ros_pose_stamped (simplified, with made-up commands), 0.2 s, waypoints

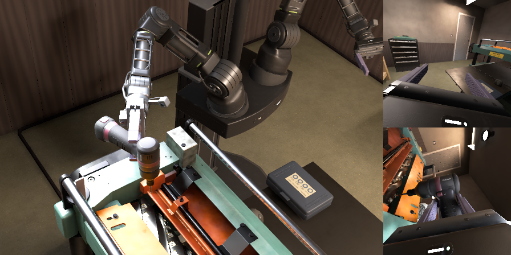R 193 -782 295, 66 -75 5, -6 1 100, 54. L 456 275 128, 76 -63 -14, -65 -75 -15, 110. Camera 858 -1438 1269, -43 58 -69, 76 64 7
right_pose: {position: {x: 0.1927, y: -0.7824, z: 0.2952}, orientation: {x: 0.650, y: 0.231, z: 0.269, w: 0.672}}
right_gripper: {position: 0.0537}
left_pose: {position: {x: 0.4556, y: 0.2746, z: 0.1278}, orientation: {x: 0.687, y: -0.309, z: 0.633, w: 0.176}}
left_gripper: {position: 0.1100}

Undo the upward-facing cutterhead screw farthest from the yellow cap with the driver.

right_pose: {position: {x: 0.1934, y: -0.7823, z: 0.2970}, orientation: {x: 0.626, y: 0.280, z: 0.266, w: 0.678}}
right_gripper: {position: 0.0446}
left_pose: {position: {x: 0.4555, y: 0.2748, z: 0.1277}, orientation: {x: 0.688, y: -0.308, z: 0.633, w: 0.176}}
